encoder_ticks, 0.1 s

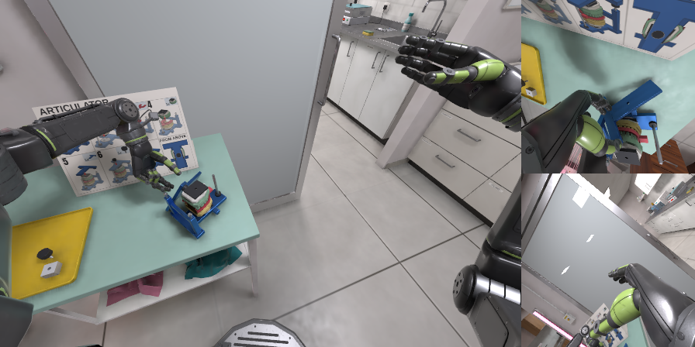R joints 36 34 16 114 90 -64 68, 473 -227 461, 10 99 10, 99 -11 12, 96, tips 15 -12 123, 21 106 124, 4 106 125, -13 107 122, -28 104 102. L joints 91 47 -105 59 119 -94 92, 496 305 106, -31 -80 -51, 15 -57 81, 58, tips 15 -11 125, 24 -83 126, 6 -83 126, -10 -40 66, -21 -39 60. Torso joints 448. Base. Camera 104 6 567, 69 5 -73, 7 -100 0
2462,2430,2231,3343,3070,1316,2823,96,15,-12,123,21,106,124,4,106,125,-13,107,122,-28,104,102,3082,2586,851,2721,3403,973,3096,58,15,-11,125,24,-83,126,6,-83,126,-10,-40,66,-21,-39,60,448,0,0,2048

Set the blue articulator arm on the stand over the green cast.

2462,2430,2231,3343,3070,1316,2823,96,15,-12,123,21,106,124,4,106,125,-13,107,122,-28,104,102,3049,2566,854,2664,3397,983,3055,58,15,-10,125,24,-83,126,6,-83,126,-10,-40,65,-21,-39,60,448,0,0,2048
